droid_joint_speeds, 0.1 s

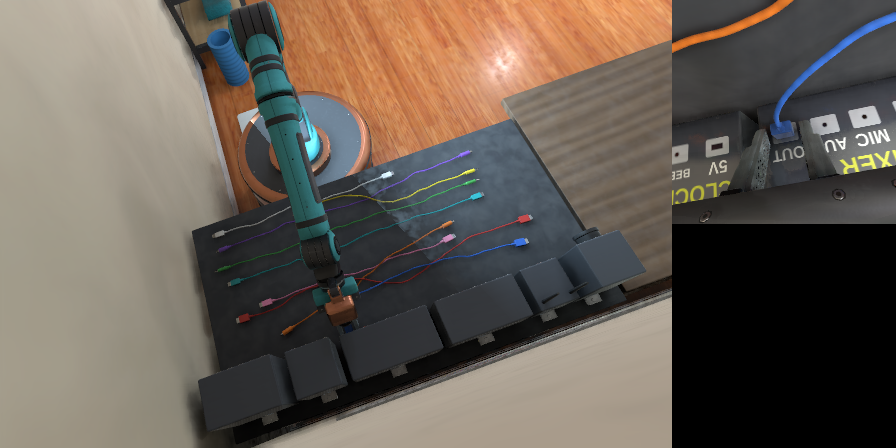R joints -17 10 109 12 12 -15, 843 252 51, 71 27 -65, -35 94 0, 32. Camera 1003 341 1133, -38 -11 -92, -3 99 -11

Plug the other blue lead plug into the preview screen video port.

[0.00, -0.15, 0.04, -0.02, 0.03, 0.02, 0.71]
